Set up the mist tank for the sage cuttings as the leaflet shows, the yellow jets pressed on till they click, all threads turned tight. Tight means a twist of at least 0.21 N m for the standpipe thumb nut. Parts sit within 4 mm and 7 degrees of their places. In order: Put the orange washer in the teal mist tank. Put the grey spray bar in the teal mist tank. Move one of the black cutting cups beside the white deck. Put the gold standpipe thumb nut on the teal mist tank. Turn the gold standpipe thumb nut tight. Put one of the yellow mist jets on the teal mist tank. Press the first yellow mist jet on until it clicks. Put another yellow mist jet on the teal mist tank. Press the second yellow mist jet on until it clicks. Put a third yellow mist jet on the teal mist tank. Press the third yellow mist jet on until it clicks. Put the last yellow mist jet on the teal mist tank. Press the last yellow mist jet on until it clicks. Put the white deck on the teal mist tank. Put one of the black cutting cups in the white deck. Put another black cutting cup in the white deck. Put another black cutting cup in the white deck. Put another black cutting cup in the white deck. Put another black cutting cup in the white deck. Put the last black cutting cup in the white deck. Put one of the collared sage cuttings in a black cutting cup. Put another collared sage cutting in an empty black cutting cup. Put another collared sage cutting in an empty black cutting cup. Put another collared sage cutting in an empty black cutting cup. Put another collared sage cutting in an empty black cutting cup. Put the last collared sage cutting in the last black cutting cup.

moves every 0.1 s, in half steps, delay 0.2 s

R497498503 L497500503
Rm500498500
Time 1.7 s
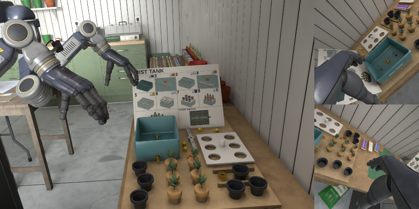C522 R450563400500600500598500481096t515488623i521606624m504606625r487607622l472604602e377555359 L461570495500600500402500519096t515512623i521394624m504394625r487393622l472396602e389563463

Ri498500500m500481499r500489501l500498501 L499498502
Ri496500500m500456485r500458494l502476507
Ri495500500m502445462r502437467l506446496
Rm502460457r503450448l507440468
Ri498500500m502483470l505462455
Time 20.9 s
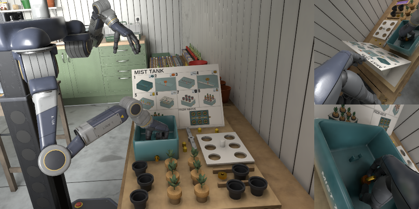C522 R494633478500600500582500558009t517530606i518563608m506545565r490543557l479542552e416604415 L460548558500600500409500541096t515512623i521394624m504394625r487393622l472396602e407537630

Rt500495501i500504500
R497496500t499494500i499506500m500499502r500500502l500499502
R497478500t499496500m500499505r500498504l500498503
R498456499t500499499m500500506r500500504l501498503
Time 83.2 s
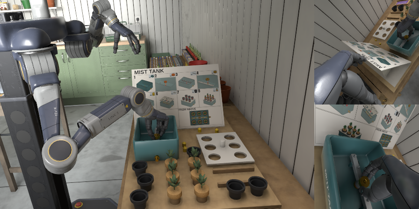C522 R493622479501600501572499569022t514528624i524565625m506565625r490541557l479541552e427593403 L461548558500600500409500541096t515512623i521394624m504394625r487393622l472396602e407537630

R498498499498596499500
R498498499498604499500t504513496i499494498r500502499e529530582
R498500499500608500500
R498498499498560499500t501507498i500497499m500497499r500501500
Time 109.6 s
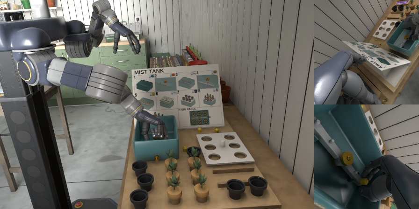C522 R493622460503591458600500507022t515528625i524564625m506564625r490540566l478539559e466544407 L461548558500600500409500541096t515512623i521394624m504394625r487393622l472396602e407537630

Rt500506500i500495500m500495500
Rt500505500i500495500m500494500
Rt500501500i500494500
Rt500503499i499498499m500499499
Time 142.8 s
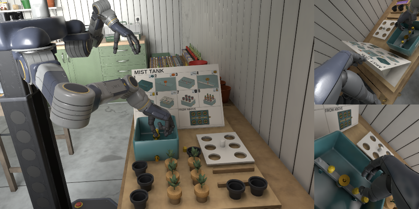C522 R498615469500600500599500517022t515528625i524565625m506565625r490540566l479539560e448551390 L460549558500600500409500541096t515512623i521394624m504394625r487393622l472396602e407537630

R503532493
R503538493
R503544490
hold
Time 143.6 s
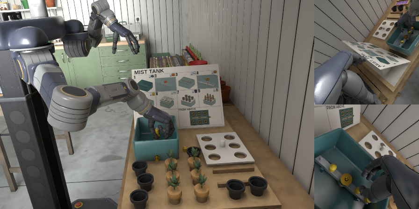C522 R498618469499600501598501518021t515529623i524565625m506565625r490540566l479539560e447553390 L459549558500600500409500541096t515512623i521394624m504394625r487393622l472396602e407537630

R493492497
R478488498
R463494496
R468510495t500500499
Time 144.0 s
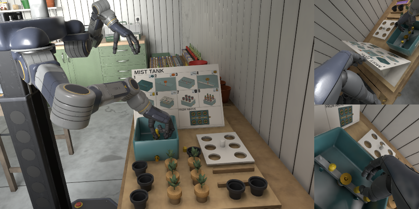C522 R498617469498600500599502516021t515529625i524565625m506565625r490540566l479539560e448552390 L460549558500600500409500540096t515512623i521394624m504394625r487393622l472396602e407537630

R486524499
R497526500
R503518500
R501510498
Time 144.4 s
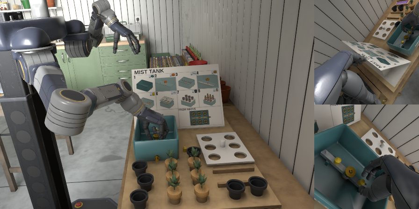C522 R492620468500600500599500516022t515529624i524565625m506565625r490540566l479539560e445555389 L460548558500600500409500540096t515512623i521394624m504394625r487393622l472396602e407537630

hold
hold
Rt500504500i500497500m500496500
Ri500496500m500495500
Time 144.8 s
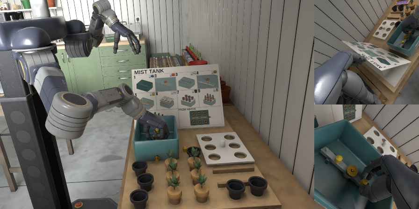C522 R493622468500600500599500516022t515528624i524565625m506565625r490540566l479539560e445557389 L461549558500600500409500541096t515512623i521394624m504394625r487393622l472396602e407537630

Rt500504500m500495500
Rt500504500i500496500m500495500
Rt500504500i500496500m500495500
Rt500499500i500496500m500498500
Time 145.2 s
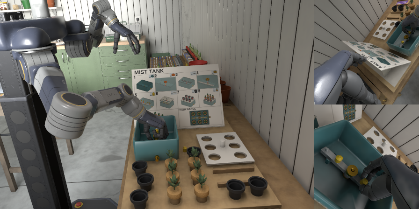C522 R493622468500600500599500516014t515532624i524562625m506560625r490540566l479539560e445557389 L460549558500600500409500541096t515512623i521394624m504394625r487393622l472396602e407537630

Ri500496501m500500499
R497500500t500505499i499499500m500497499l500500499
R497498500r500500498l500500498
R497492500r500500497l500500497e504490498
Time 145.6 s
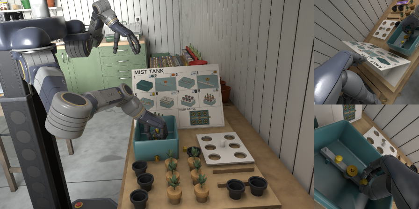C522 R493622468500600500599500516012t515532625i524558626m506559626r490540566l479539560e445557389 L460549558500600500409500541096t515512623i521394624m504394625r487393622l472396602e407537630

R497488500i500498499
R497488500m500496498r500501498
Rl501501499
hold
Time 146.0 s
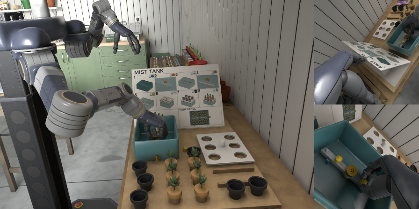C522 R493621468500600500599500516010t515534625i524559626m507559626r490540563l478539557e445555389 L461549558500600500409500541096t515512623i521394624m504394625r487393622l472396602e407537630

hold
Rt500502500i500499500m500498499
Rt500499500i499500500m499500500l500499500
Rt500498500i500502500m500502500
Rt500497500i500503500m500503500
R498500499t500496500i500504500m501504500
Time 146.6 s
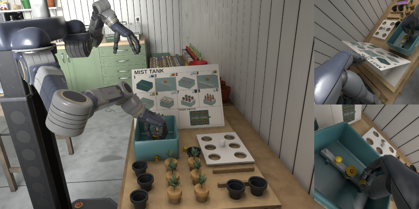C522 R493620468500600500599500516011t515533625i524559626m506560627r490541562l479540556e445555389 L460549558500600500409500541096t515512623i521394624m504394625r487393622l472396602e407537630

Rt500496500i500505500m500505500r500500501l500500501
Ri500503500m500503499r500500502l500500502
Rr500499503
Rr500500502l500500502
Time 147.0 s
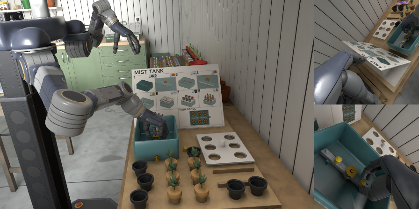C522 R493620468500600500599500516021t515529625i524564626m507565626r490541563l479539557e445555389 L460549558500600500409500541096t515512623i521394624m504394625r487393622l472396602e407537630

Rr500500502
Rr500500501
hold
R498488499
R500466500
R506448499500498500500t500498500i500502500m500502500l501500501
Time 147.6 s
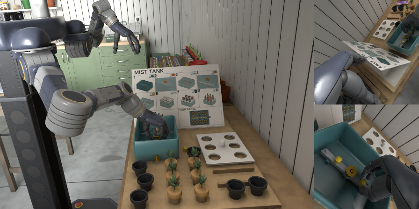C522 R493620468500600500599500516022t515528625i524565626m507565626r490541566l478539559e445555389 L460549558500600500409500541096t515512623i521394624m504394625r487393622l472396602e407537630

R518440499500494500500e508454496
R525450497502486501500e502450494
R525470497505474504500e487458484
R522484498506468505500e483468483
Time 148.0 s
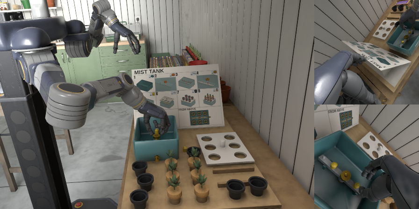C522 R495611468500600500598500518025t515527625i524566626m507567626r490541566l479539560e446548388 L460549558500600500409500541096t515512623i521394624m504394625r487393622l472396602e407537630

R524490496506466502500e488470490
R527494496506464502500e495474496
R531498497505464504500
R532500498506466505500
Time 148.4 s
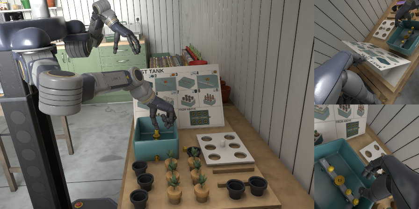C522 R501606468497600503592502540026t514526625i524567626m507567626r490541566l479539560e444540386 L460549558500600500409500541096t515512623i521394624m504394625r487393622l472396602e407537630

R534500496507466503500
R534500496506464502500
R534500499505464504500
R534502499505464504500e527534521
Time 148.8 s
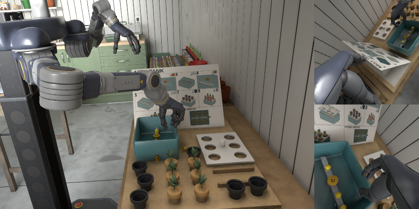C522 R508606467492600506578502562026t514526625i524567626m507567626r490541566l479539560e445539387 L460549558500600500409500541096t515512623i521394624m504394625r487393622l472396602e407537630

R532502498506464502500
R532504498506464502500
R530508498505466504500
R520512498503476503500
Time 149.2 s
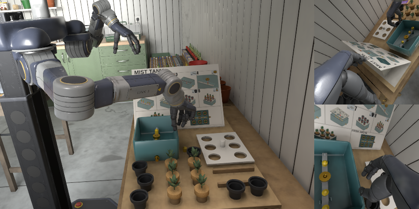C522 R516606467488599507559501581026t514526625i524567626m507567626r490541566l479539560e450547391 L460549558500600500409500541096t515512623i521394624m504394625r487393622l472396602e407537630

R508514499503488500500
R503512500
R498506499498500499500
hold
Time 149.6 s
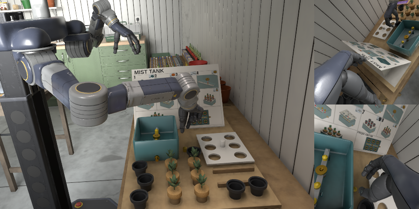C522 R521609467484598508543499590026t514526625i524567626m507567626r490541566l479539560e455553397 L461549558500600500409500541096t515512623i521394624m504394625r487393622l472396602e407537630

hold
R498518499
R498538499e502516507
R500558500e501526511
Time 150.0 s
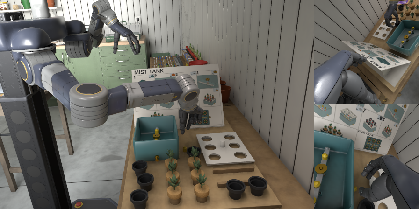C522 R521610467485599508543500590026t514526625i524567626m507567626r490541566l479539560e455554397 L460549558500600500409500541096t515512623i521394624m504394625r487393622l472396602e407537630

R498566499e502532514
R498550499
R498528499500500500500
R498524499
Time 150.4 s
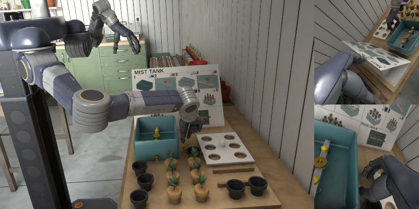C522 R521620467485599508543500590026t514526625i524567626m507567626r490541566l479539560e455559399 L460549558500600500409500541096t515512623i521394624m504394625r487393622l472396602e407537630

R497530500t501506500i500494500m500495500
R497528500t501507500m500494500
R498520499t500507500i500493500m500494500
Rt500506500i499493500m500494500
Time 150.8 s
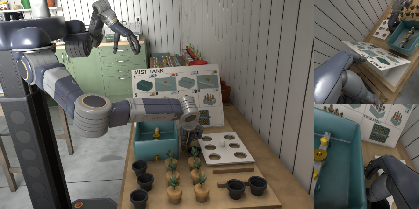C522 R521629467484598508543500590023t515528625i524566626m507566626r490541566l479539560e455563400 L460549558500600500409500541096t515512623i521394624m504394625r487393622l472396602e407537630

Rt500506500i499493500m500494500
Rt500501499i500498499m500497499
R498500499t501507497i499496498m499498498l500500499
Rt501514495i499494497m499496497r500500497l500500497
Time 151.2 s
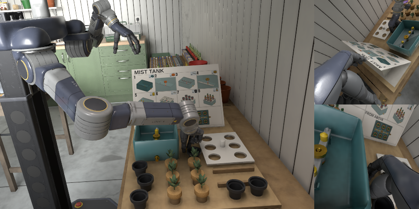C522 R521631467484598508543500590010t515534625i524558627m507559626r490541566l479539560e455565401 L460549558500600500409500541096t515512623i521394624m504394625r487393622l472396602e407537630

Rt502518494i498492497m499494497
R497494500t502516495r500500497l501500497
R497474500t502515495r500500497l501500498
R498448499l501500498e504470488
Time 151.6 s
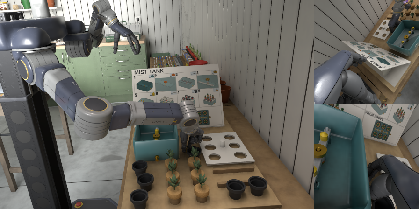C522 R521631466484598508543500590008t515535624i524558626m506558625r490541563l479539557e455565401 L460549558500600500409500541096t515512623i521394624m504394625r487393622l472396602e407537630

R497420500r500500497l500500498e505454484
R495404503e507446485
R486408514500502500500r500500497l500500498
R477424525500508500500
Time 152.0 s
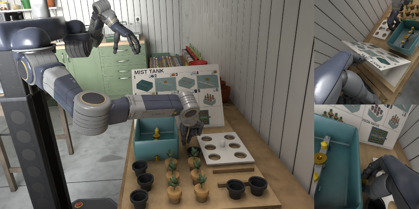C522 R521621467485599508543500590008t515535624i524558626m506558625r491540560l479539555e455559398 L460549558500600500409500541096t515512623i521394624m504394625r487393622l472396602e407537630

R473452527500520500500
R473476527502532501500r499501498l500501499
R472492529502536501500e490466487
R469498532500536500500e496456492
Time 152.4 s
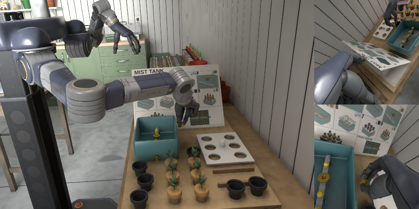C522 R517605471485599508550500587008t515535624i524558626m506558625r491540558l479539553e454549395 L460549558500600500409500541096t515512623i521394624m504394625r487393622l472396602e407537630

R466506536500538500500t501514495r500502499l500501499e503448497
R462510541500538500500e511450506
R461512543500538500500
R459514544502538501500
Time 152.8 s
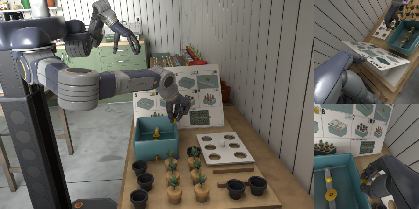C522 R511605478488599512572500570008t515536624i524558626m506558625r490541556l478541552e453540392 L460549558500600500409500541096t515512623i521394624m504394625r487393622l472396602e407537630

R458516543502538501500
R461514543500538500500
R463512542500538500500
R466516539501538498500e535548546
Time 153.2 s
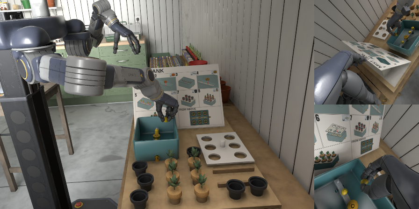C522 R502608488491598515588501547008t514536624i524558626m506559625r490543556l478541551e457536396 L460549558500600500409500541096t515512623i521394624m504394625r487393622l472396602e407537630

R469526532501532498500
R474534526500524500500
R486530514500514500500
R495524503
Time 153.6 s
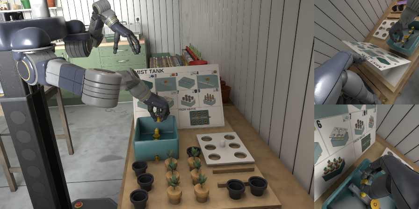C522 R495612497496598517598500522008t514536624i524558626m506559625r490543556l478541551e464547405 L460549558500600500409500540096t515512623i521394624m504394625r487393622l472396602e407537630

R497512500
hold
hold
hold
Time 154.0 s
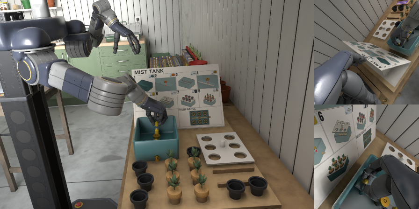C522 R493617499497598517599500516008t514536624i524558626m506559625r490543556l478541551e465552408 L460549558500600500409500541096t515512623i521394624m504394625r487393622l472396602e407537630

R497504497
R497510497500498500500
R497512497
R497512497
R498512499
